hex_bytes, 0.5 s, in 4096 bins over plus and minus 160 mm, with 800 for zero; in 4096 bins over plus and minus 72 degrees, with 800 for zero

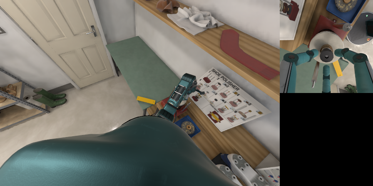R 344 655 372, 0 100 0, -91 0 -41, 46, tips 0 -31 152, 27 16 153, -27 15 152. Camera 929, 0 86 51, 100 0 0

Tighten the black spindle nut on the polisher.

7F47FF8C3802801677B13800800800800800800800800800
